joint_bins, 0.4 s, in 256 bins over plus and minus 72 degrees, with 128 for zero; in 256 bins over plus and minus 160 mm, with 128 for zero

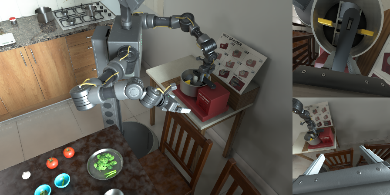R joints 76 118 -57 120 -48 34 -99, 355 -531 501, 68 44 -59, 58 -81 5, 110. L joints 98 -9 -119 60 -71 23 102, 584 18 235, -4 5 -100, 85 53 0, 37. Torso joints 801. Base. Camera 239 -1383 1314, -4 74 -67, 100 5 -1

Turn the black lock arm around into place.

128 128 128 128 128 128 128 255 126 128 127 126 129 127 127 0 128 128 128 128
